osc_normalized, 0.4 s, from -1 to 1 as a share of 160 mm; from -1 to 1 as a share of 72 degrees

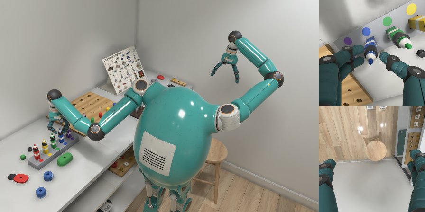R 361 -90 1234, 0 0 -100, 0 100 0, 126, tips 0 -75 146, 12 74 147, -12 74 147. L -281 594 897, 1 0 -100, -89 46 -1, 27, tips 0 22 145, 12 -21 147, -12 -21 146. Base. Camera -1047 -433 1896, 74 39 -55, 52 -85 9

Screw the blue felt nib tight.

[0.000, 0.000, 0.000, 0.000, 0.000, 0.000, -1.00, 0.000, 0.000, 0.000, 0.000, 0.000, 0.000, 0.000, 0.000, 0.000, 0.000, -0.009, -0.014, -0.004, 0.003, 0.508, 0.58, 0.000, 0.000, 0.000, 0.000, 0.000, 0.000, 0.000, 0.000, 0.000, 0.000, 0.000, 0.000]
